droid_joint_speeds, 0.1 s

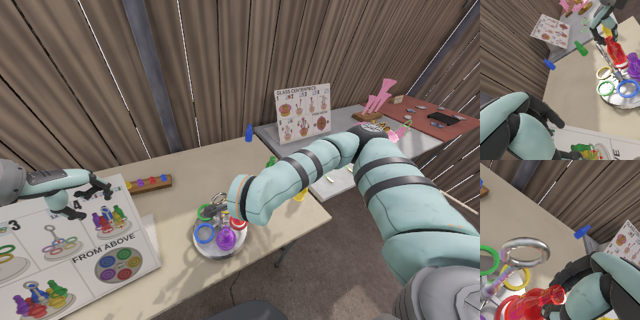R joints 86 54 -75 141 104 -136 173, 390 -124 166, 1 0 -100, 94 -33 1, 17, tips 13 24 104, 20 54 105, 6 53 105. L joints 72 89 -43 134 113 -72 42, 406 185 272, 0 0 -100, -70 72 0, 22, tips 13 -15 104, 13 -63 105, 6 -36 63. Torso joints 222. Base. Head -18 35. Camera 156 -27 571, 69 -26 -68, -31 -95 5

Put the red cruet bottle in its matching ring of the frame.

[-0.04, -0.03, -0.10, -0.03, -0.16, 0.08, -0.03, 0.98, -0.010, 0.006, 0.000, 0.000, 0.000, 0.000, 0.000, 0.000, 0.000, -0.02, -0.01, -0.01, 0.00, -0.02, 0.01, 0.00, 0.72, 0.000, 0.000, 0.000, 0.000, 0.000, 0.000, 0.000, 0.000, 0.000, 0.006, 0.000, 0.000, 0.00, 0.00, 0.00]
